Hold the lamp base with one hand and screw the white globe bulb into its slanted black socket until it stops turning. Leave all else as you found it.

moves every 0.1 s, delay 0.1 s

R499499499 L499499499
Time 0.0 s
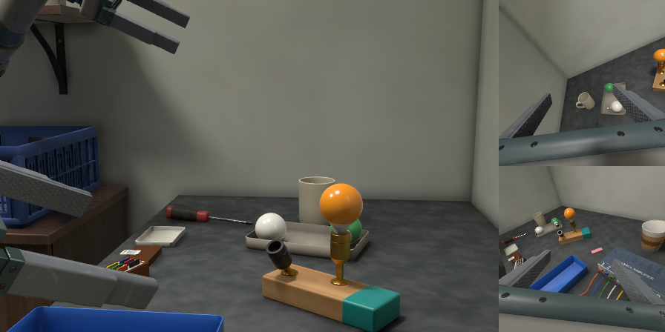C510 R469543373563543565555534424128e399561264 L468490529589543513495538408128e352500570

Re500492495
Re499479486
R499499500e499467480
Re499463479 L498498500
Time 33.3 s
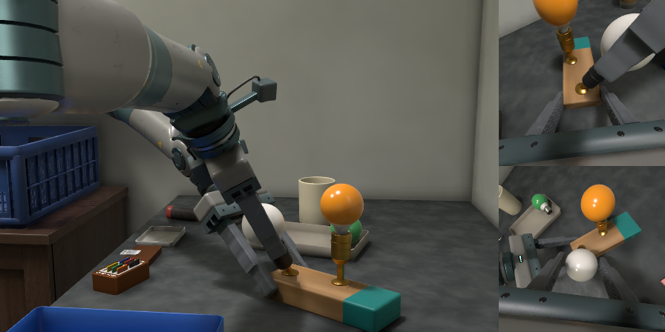C510 R505564450538582543534531411071e456499340 L513586460554568451433500425072e417511546

R499499499475447473500e498483505
R499498500478453476500
R499499500482461480500
R499499499488475487500
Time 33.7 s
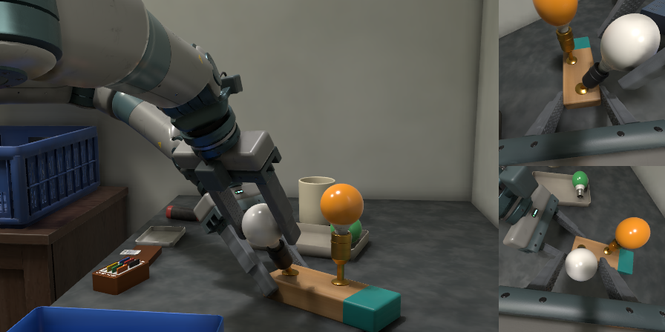C510 R505564450538582543585488448071e455493341 L513586460554568451433500425072e417511546

R499499499494487493484
R499499499499496498500
R499499499501502501500
R499499499506513507500
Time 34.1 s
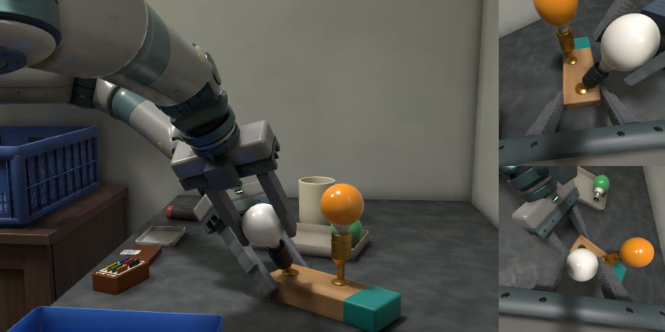C510 R505564450538582543592473470059e455491341 L513586460555568451434500425072e417511546

R499499499511524513500
R499499499518537519495
R499499499522547524500e502515499
R499499499524552527500
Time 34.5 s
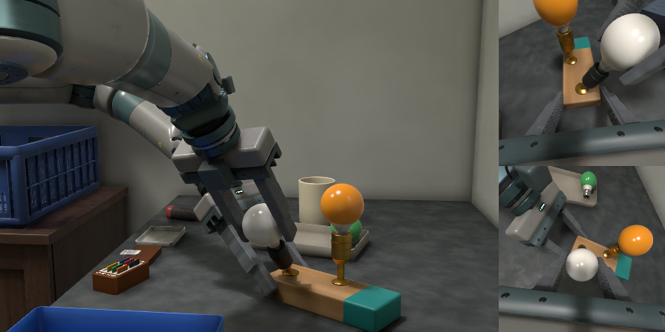C510 R505564450538582543583489446059e455493341 L513586460555568451434500425072e417511546

R499499499525554528500
R499499499525554528500e501516498
R499499499525555528500
R499499499525555528500
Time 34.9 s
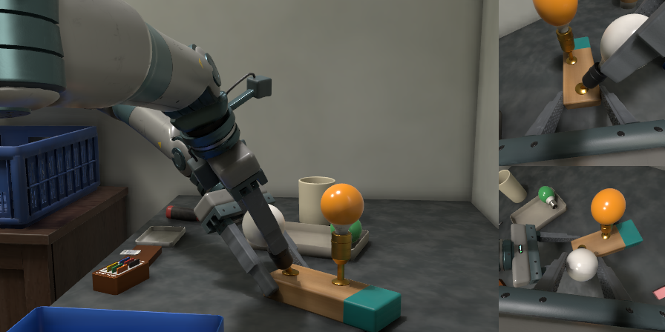C510 R505564450538582543531533411059e456499340 L513586460555568451434500425072e417511546

R499499499525555529500
R499499499526555529500
R499499499526554529500
R499499499525554528500e500522503
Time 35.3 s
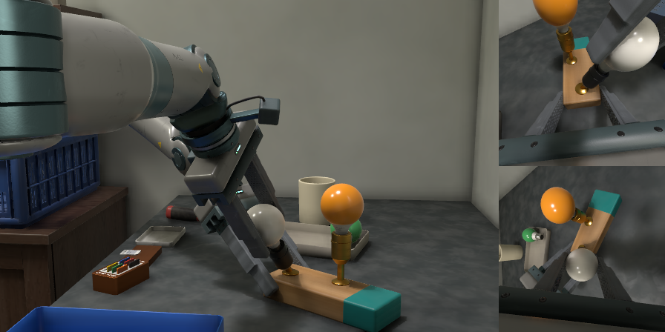C510 R505564450538582543457557430059e456506339 L513586460555568451434500425072e417511546

R499499499525554528500
R499499499525555528500
R499499499526555529500e499521504
R499499499526555529500
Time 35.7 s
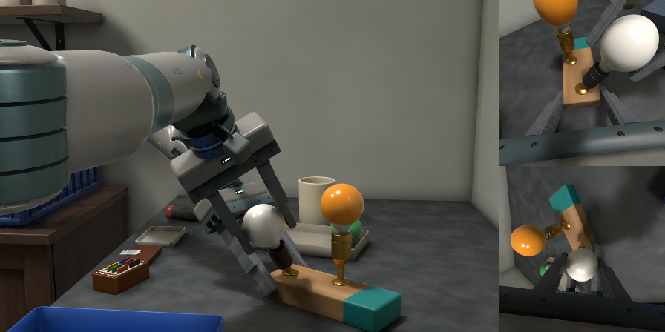C510 R505564450539582542411546493059e456513340 L513586460555568451434500425072e417511546

R499499499526554528500
R499499499525554528500
R499499499525554528500
R499499499526554528500
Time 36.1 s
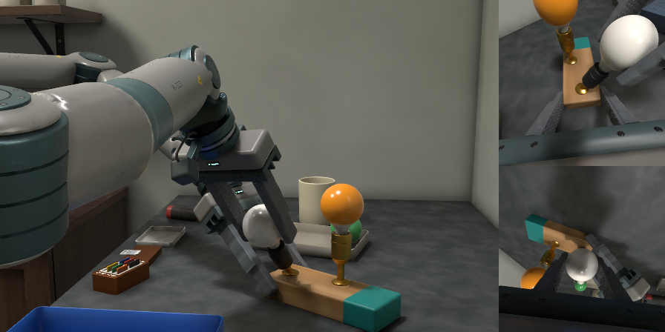C510 R506564450539582542421506561059e455521341 L513586460555568451434500425072e417511546

R499499499526555528500e495526507
R499499499526555529500
R499499499526554529500
R499499499526554528500
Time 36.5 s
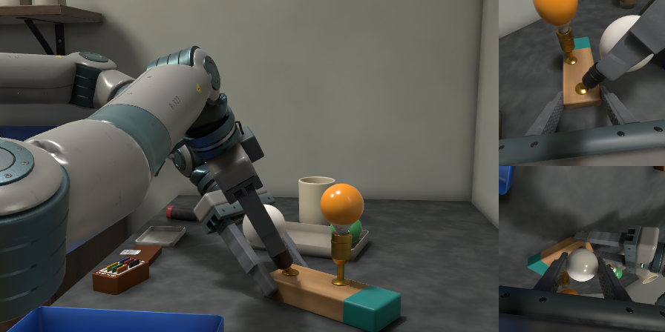C510 R506565450539582542481463591059e454531343 L513586460555568451433500425072e417511546

R499499499526554528500e493525513
R499499499526554528500
R499498499526554528500
R500498499526555528500
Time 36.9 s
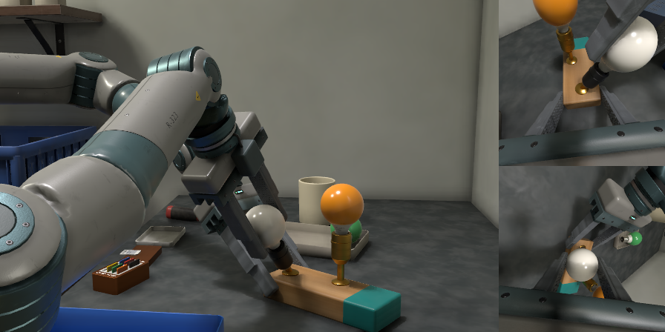C510 R506565450538582542552443563059e451540348 L513586460555568451433500425072e417511546

R500498500525554528500
R500498499522547524500e489522519
R499499499518538519500
R499499499511524512500
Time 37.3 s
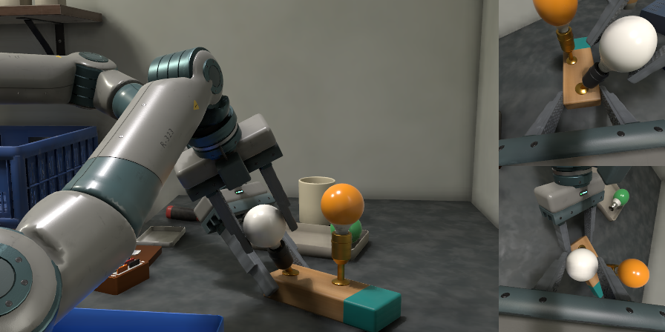C510 R506565450538582543591459499059e447549355 L513586460555568451433499425072e417511546

hold
hold
hold
hold
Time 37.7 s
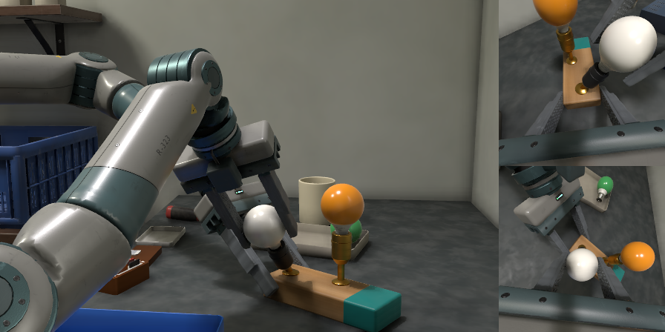C510 R506565450538582543592470476059e445552357 L514586460555568451433500425072e417511546

R499498499501501500512
R499498499500500500500
R499498499495490494500
R499499499489476487500
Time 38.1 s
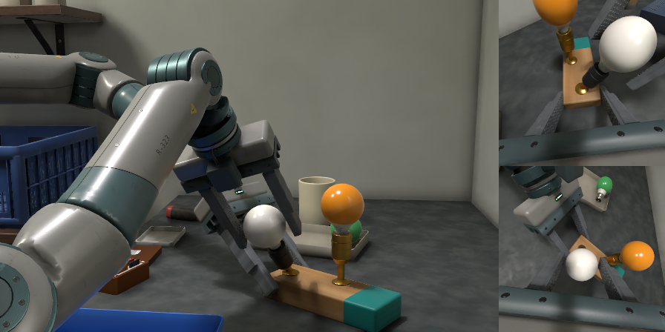C510 R506564450538582543592470476071e445552357 L514586460555568451434500425072e417511546

R499499499483462480500e511480483
R499499499478452476500
R499499499476448473500
R499499499475446472500
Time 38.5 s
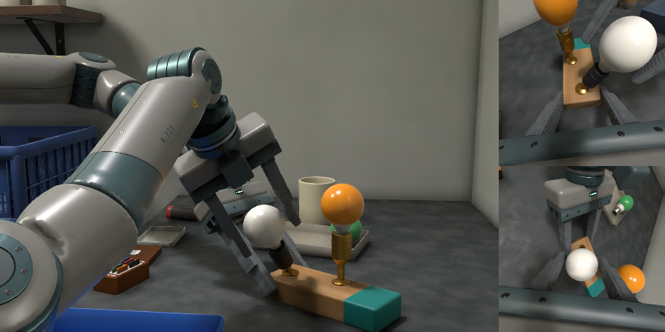C510 R506565450538582542581448527071e448547352 L514586460555568451434500425072e417511546

R499499499475446472500
R499499499475445472500e509472486
R499499499475445472500
R499499499475445472500
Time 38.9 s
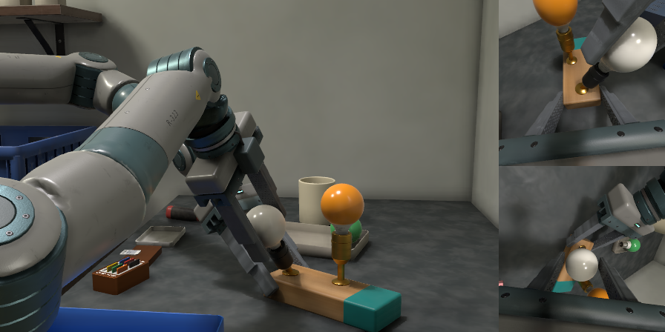C510 R506565450539582542524447581071e452537347 L513586460555568451434500425072e417511546

R499499499474446472500
R499499499474446472500e506471493
R499498499475446472500
R499498498475445472500
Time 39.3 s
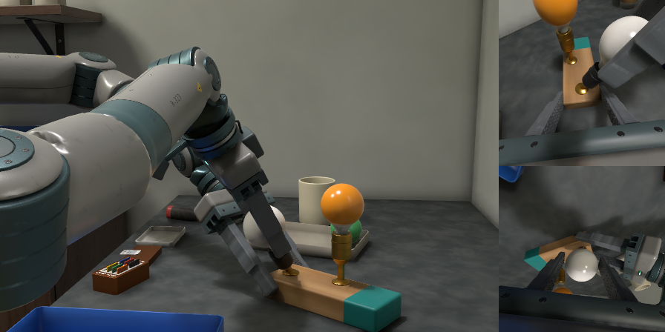C510 R506565451539582542451479585071e454528343 L513586460555568451434500425072e417511546

R499498498475445472500
R499499499475445472500
R499499500475446472500e502477498
R499499500475446471500
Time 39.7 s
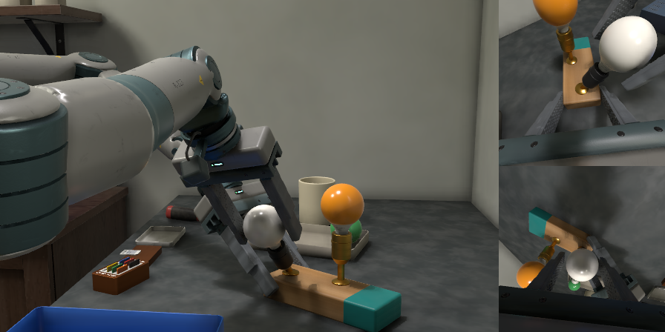C510 R506565450538582543409524535071e456519340 L513586460555568451434500425072e417511546

R499498499475446471500
R499499499474446471500
R499498499474446472500
R499498499474445472500e500478502
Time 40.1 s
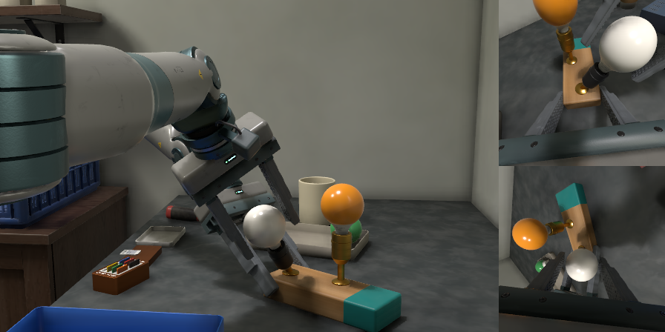C510 R506565450539582542425555463071e456511340 L513586460555568451434500425072e417511546

R499499499475445472500
R499499499475445472500
R499499499475446472500
R499499499475446471500e499483503
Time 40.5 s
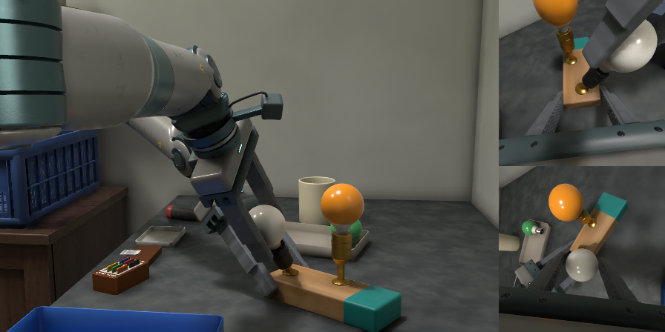C510 R506565450538582543487550415071e456503340 L513586460555568451434500425072e417511546

R499498499475445471500
R498499499475445472500
R499498499475445472500
R499499499475447472500e498485504
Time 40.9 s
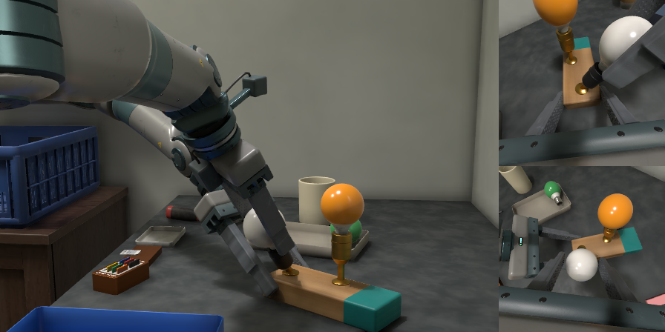C510 R506565450538582543558515420071e456497340 L513586460555568451434500425072e417511546

R499499499478453475500
R498499499482462480500
R499499499489475487500
R499499499494487494484
